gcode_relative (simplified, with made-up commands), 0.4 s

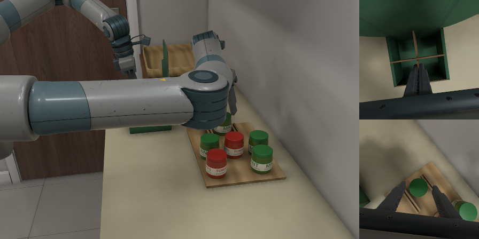R 763 -54 928, 37 17 -91, 43 -90 0, 72. L 561 176 922, 20 -7 -98, -34 -94 0, 2. Base. Camera 144 -929 1455, 41 78 -47, 88 -47 -2

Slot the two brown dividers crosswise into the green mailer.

T1 G91 G1 X-0.2 Y0.1 Z-18.1
T2 G91 G1 X-2.1 Y1.2 Z-35.0 A0.0 B0.0 C0.0 S0.0
